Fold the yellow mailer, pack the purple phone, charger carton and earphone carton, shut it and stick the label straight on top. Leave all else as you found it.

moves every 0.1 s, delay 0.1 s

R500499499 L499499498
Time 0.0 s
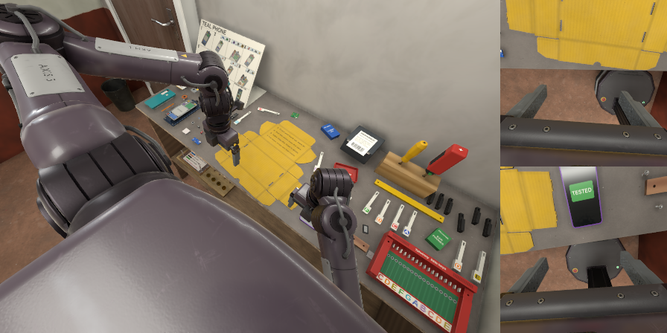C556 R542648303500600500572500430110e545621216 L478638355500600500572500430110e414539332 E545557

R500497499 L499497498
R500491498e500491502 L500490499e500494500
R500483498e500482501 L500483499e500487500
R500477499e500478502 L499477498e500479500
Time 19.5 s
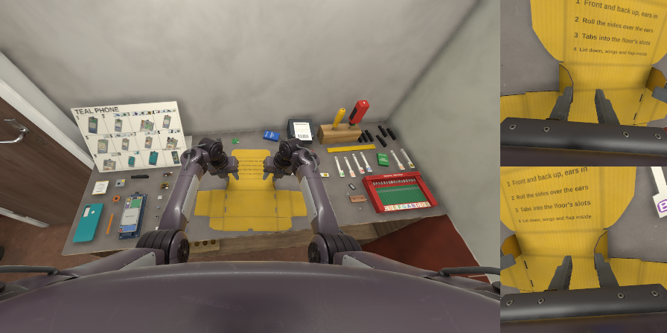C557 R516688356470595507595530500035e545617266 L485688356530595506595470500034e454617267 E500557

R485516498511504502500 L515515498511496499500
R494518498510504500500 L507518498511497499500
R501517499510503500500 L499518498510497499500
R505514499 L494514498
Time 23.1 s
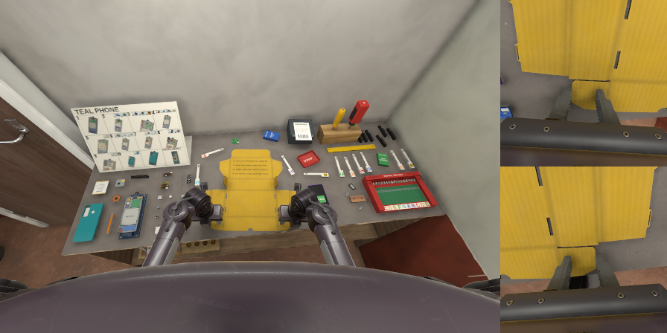C557 R537701314491600500600509499036e558623230 L463701314509600499600491500036e440623231 E500557

Le494501506
Le492500508
Le490500509
Le489499510
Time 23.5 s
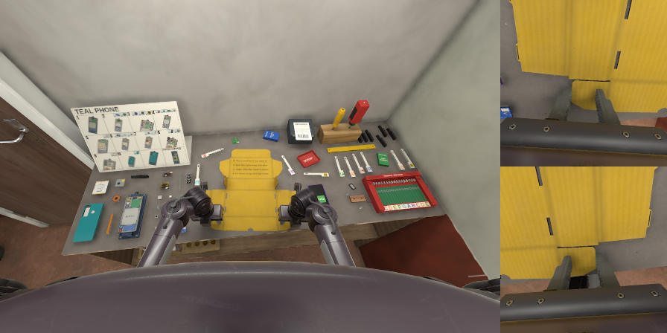C557 R537701314491600500600509499036e558623230 L463701314509600499600491500036e436623234 E500557

R496500500
Re506500506
Re511501509
Re510501509
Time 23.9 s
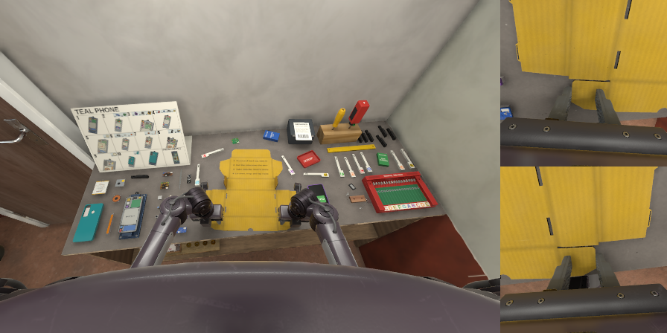C557 R537701314491600500600509499036e561623231 L463701314509600499600491500036e434623235 E500557

R496497500 L504497499
R496493500 L504493499
R494487499 L505488499
R492484499 L507484499
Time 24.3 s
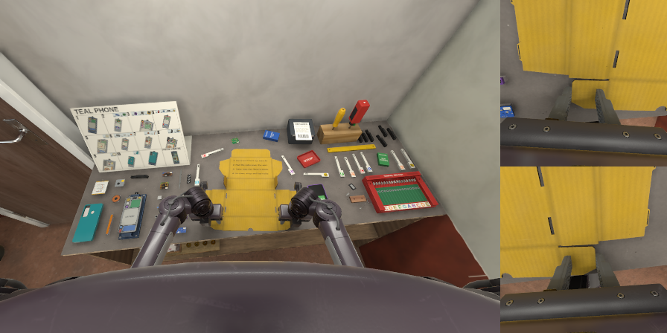C557 R537698314491600500600509499036e562623231 L463698314509600499600491500036e436623234 E500557

R489482499500499503500 L511482499500500497500
R486481500500499505500 L515481499500500494500
R483483500501500507500 L518483499500501493500
R481486500501500507500 L520486499500501493500
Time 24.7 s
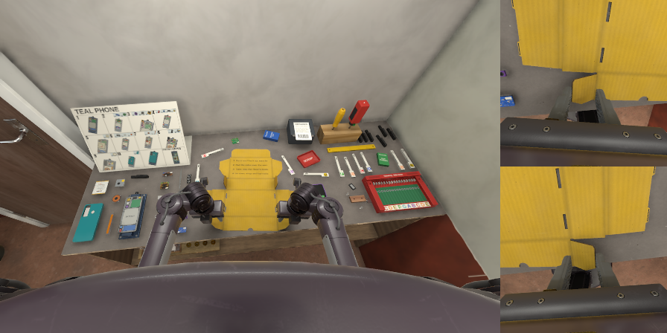C557 R533690314486599500599514499036e553623230 L468690315514599499599486500036e445623233 E500557

R479490500500500507500 L522490499501500493500
R478493500500500507500 L522493499500500493500
R476497500500500507500e487499504 L523497499500501493500
R476500500500500507500e494500505 L523501499500500493500
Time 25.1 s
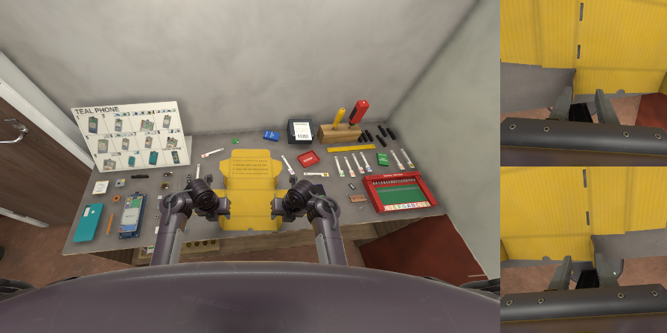C557 R524686315477597500597523499035e545622231 L477686315523597500597477500035e454622233 E500557

R478504500504501507500 L523504499504499493500
R479507500508502506500 L521507500508498494500
R481511499511503504500 L519511499510497496500
R483515499511503502500 L517514498511496498500
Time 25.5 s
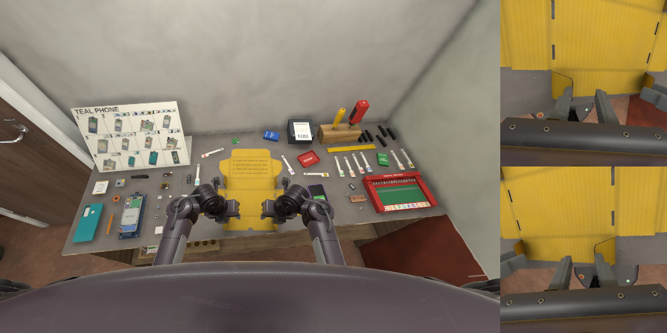C557 R514689315470595510595530500035e554622227 L486689315530595510595470500034e445623228 E500557

R491518498510503501500 L509518497510497499500e458497493
R500519498510503500500 L500519498510497500500
R505516498507502500500 L495516499507498500500
R506510499 L494511498
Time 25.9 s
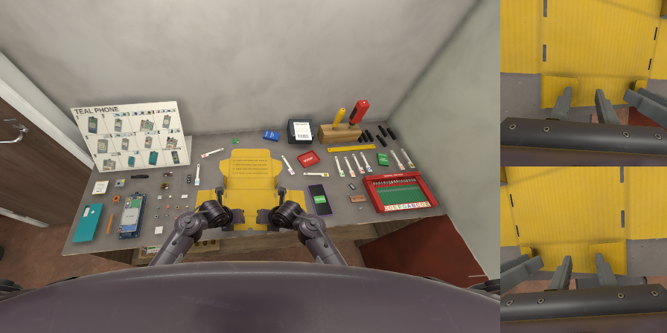C557 R513697314470592524595531500035e566621224 L487697314530593524595470500034e431621226 E500557

R509498499 L491498499
R513486499 L487486500
R513482499500500499500 L487482500500500501500
R512484500500500497500 L488484500500500503500
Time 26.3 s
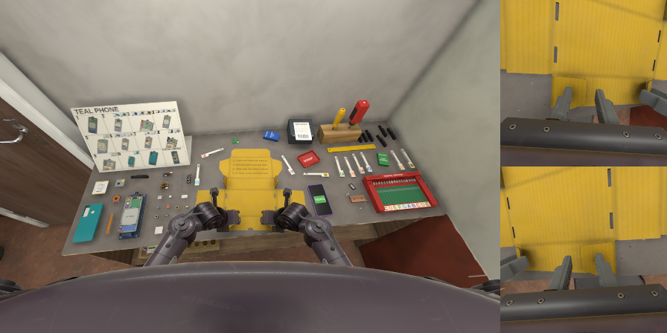C557 R517693314470592524595530500035e567620221 L483693314529593524595470500035e430620223 E500557

R517482503500500494500 L484482503500500506500
R524479506500500491500 L476479507500500508500
R531484513499500491500 L470484513499500509500
R534493519497500492500 L466493519497500509500
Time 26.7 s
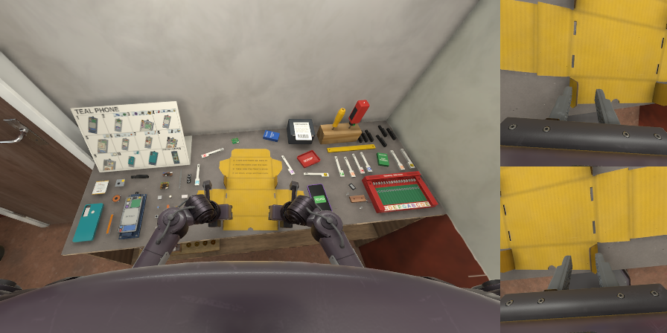C557 R528685318481595524598519500035e568620223 L473685318519595523598481500035e429621225 E500557

R535501524496500493500 L465501524496501507500
R535508526495499494500 L465507527495501506500
R534510526495499495500 L467510527495501505500
R532509524495500496500 L469509525495500504500
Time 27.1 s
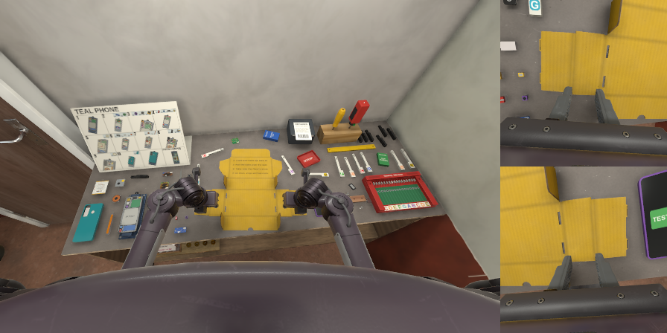C557 R543688328490598517599510500035e565623234 L458687329510598516599490499035e433622236 E500557

R525506518496500496500 L475507518496500504500
R517504511 L483504512498500503500
R510502505499500499500 L491501505
hold
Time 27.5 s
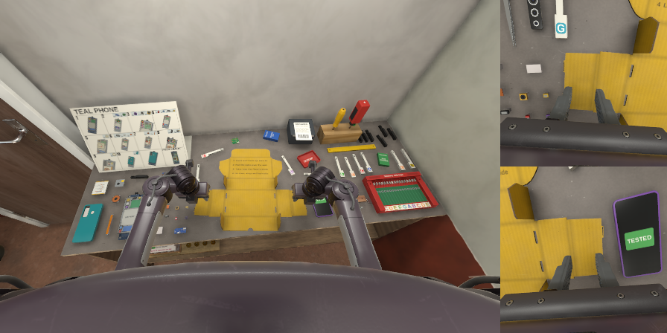C557 R551690334493599512600507500035e565623242 L449690335506599512600494500035e433622244 E500557

L500499499
hold
hold
R500499500
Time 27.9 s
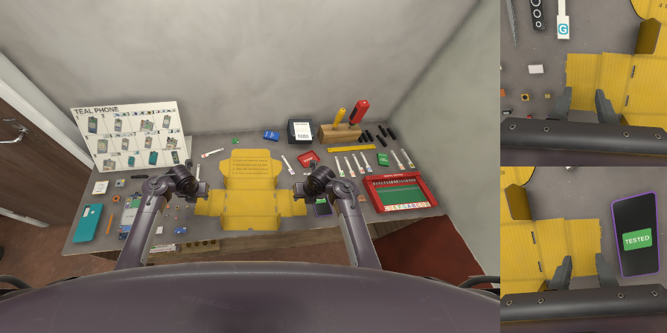C557 R551690335493599512600507500035e565623243 L449690335506599512600494500035e433622244 E500557

R500500500500500500535 L500501499500500500535
R500504499 L500504499
R500507498 L500506499
R500507499 L500507499
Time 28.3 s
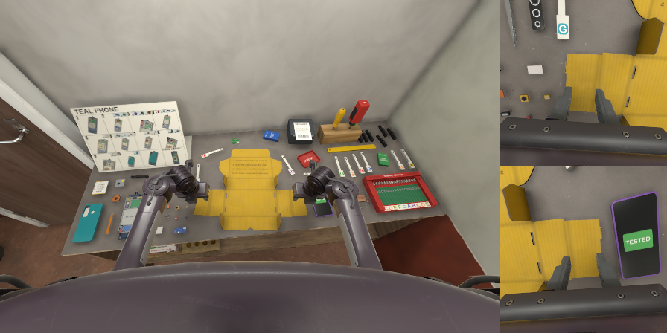C557 R551692335493599512600507500053e566622243 L449692335506599512600494500038e432622245 E500557

R500509500498500499500 L500509500497500500500
R500514502492499499500 L499515501491501500500
R500517502489499500500 L500518501489501500500
R499515502493499501500 L501515501493500500500
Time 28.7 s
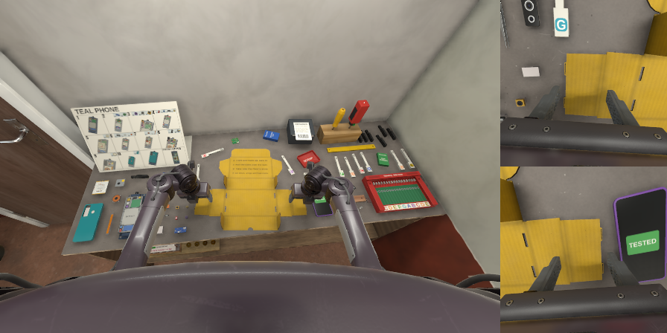C557 R551698336494600502600506500070e565622251 L449698336506600501600494500070e434621253 E500557

R499511499 L501511499
R499505497 L502505496
R497501497 L502501496
R495500499 L505500498
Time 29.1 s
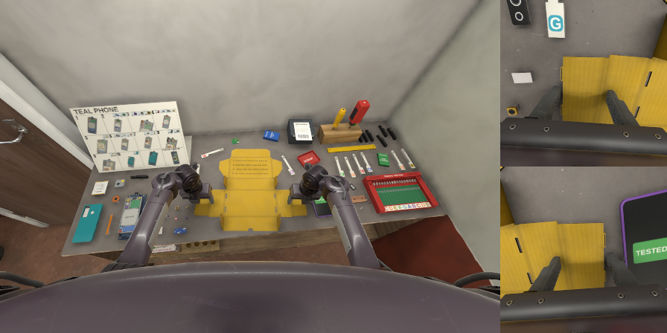C557 R550701335493600500600507500070e565622252 L450701335506600500600494500070e434621254 E500557

R494500500 L506500500
hold
R497500500500500500500
hold
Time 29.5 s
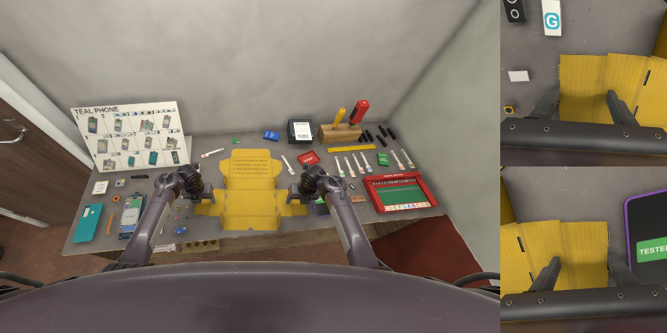C557 R549701336495600500600505500071e565621252 L451701335505600499600495500071e434621254 E500557

hold
R496495499 L503496499
R496491499 L504492500
R494487499 L506487500
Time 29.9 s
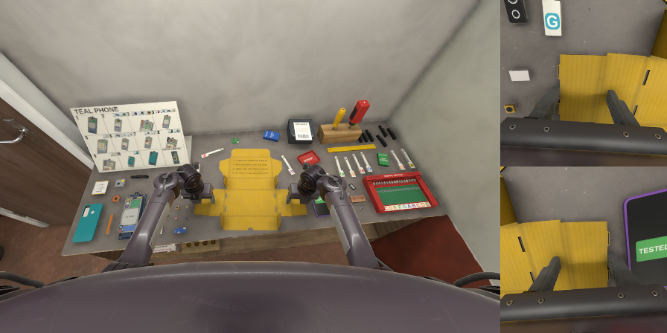C557 R549699335495600500600505500071e564622252 L451699335505600499600495500071e434621253 E500557

R492484499 L508484499
R489483499500499503500 L512482499500501497500
R485483499500499504500 L515482499500501496500
R482484499500500504500 L518484499501500496500
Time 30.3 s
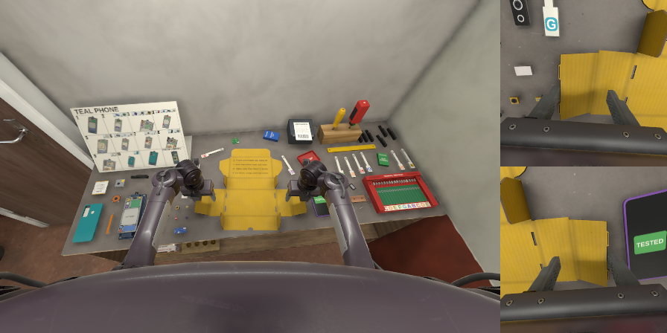C557 R546691336493600500600507500072e560622251 L454691336507600499600493500071e439622253 E500557

R479487499500500505500 L521487499501500496500
R477491499500499505500 L523491499500501495500
R476494499500499505500 L524494499500501495500
R476499499500500505500 L525498499500501495500
